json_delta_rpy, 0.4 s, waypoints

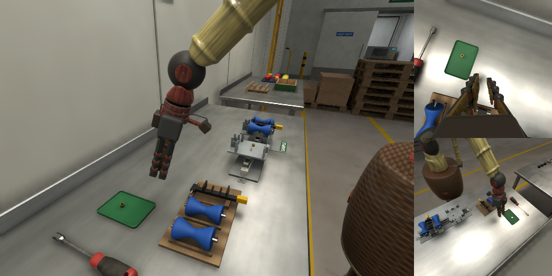R 583 474 86, 23 18 -96, 71 -70 4, 20. Base. Camera 156 702 411, 65 -62 -44, -68 -74 3

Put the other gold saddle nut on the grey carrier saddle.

{"arm": {"position": {"x": 12.7, "y": 81.2, "z": -24.0}, "rotation": {"roll": -9.5, "pitch": 8.5, "yaw": 29.8}}, "base": {"forward": -0.1, "left": 0.0, "turn_left": 0.0}}
